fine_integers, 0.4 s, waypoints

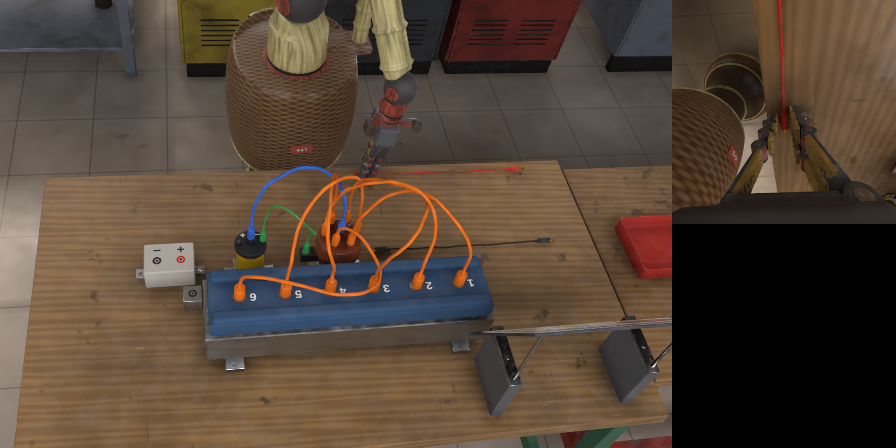R 351 143 848, 0 -15 -99, 100 -6 0, 20. Base. Camera 1589 -351 2262, -59 21 -78, 20 97 11
35145,14254,84829,22034,20833,-1591,1998,0,0,0

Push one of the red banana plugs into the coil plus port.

35167,14216,84119,22031,20830,-1580,2001,-16,10,1
